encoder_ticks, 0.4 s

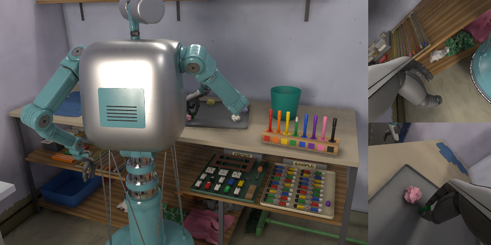R joints 35 34 -32 101 69 -77 -44, 456 -156 794, -1 0 -100, 21 98 0, 2, tips 15 35 124, 16 60 125, 7 44 73. L joints -45 24 -1 105 10 -27 15, 111 323 564, -26 0 -97, -97 0 26, 46, tips 15 -16 124, 21 -77 125, 4 -77 125. Torso joints 269. Base. Camera -1258 -467 1456, 91 19 -38, 19 -98 -4
2444,2439,1680,3194,2831,1174,1544,2,15,35,124,16,60,125,7,44,73,1534,2319,2033,3238,2157,1736,2218,46,15,-16,124,21,-77,125,4,-77,125,269,0,0,2048

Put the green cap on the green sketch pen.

2451,2445,1685,3209,2839,1161,1557,0,16,44,122,18,51,122,7,44,69,1534,2319,2033,3238,2157,1736,2218,46,15,-16,124,21,-78,125,4,-77,125,269,0,0,2048
